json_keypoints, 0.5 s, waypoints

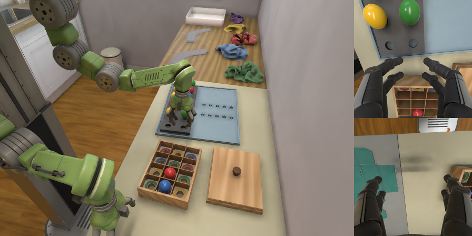R 459 -294 148, 0 0 -100, 0 100 0, 126, tips 18 -74 147, 18 74 147, -18 74 147, -18 -74 147. L 532 208 107, -1 -1 -100, 100 -6 -1, 42, tips 19 29 146, 18 -29 147, -18 -29 147, -18 29 147. Base. Camera 679 -495 784, -17 72 -67, 97 23 0
{"right": {"points": [459.4, -293.7, 267.5, 459.2, -366.6, 147.4, 459.2, -220.5, 147.6], "thumb": [18.4, -73.8, 146.7], "index": [18.4, 73.6, 146.7], "middle": [-18.4, 73.6, 146.7], "ring": [-18.4, -73.6, 146.7]}, "left": {"points": [533.2, 208.4, 226.8, 563.5, 205.6, 106.6, 501.4, 209.4, 107.0], "thumb": [18.6, 29.2, 146.3], "index": [18.4, -29.0, 146.5], "middle": [-18.4, -28.8, 146.6], "ring": [-18.4, 28.9, 146.5]}, "base": [0.0, 0.0, 0.000]}

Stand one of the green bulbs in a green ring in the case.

{"right": {"points": [459.4, -293.1, 267.6, 459.3, -366.1, 147.6, 459.3, -220.0, 147.7]}, "left": {"points": [530.0, 322.4, 223.4, 560.0, 320.5, 103.2, 498.3, 324.2, 103.7], "index": [18.4, -28.5, 146.6], "middle": [-18.4, -28.7, 146.7], "ring": [-18.4, 28.8, 146.6]}}
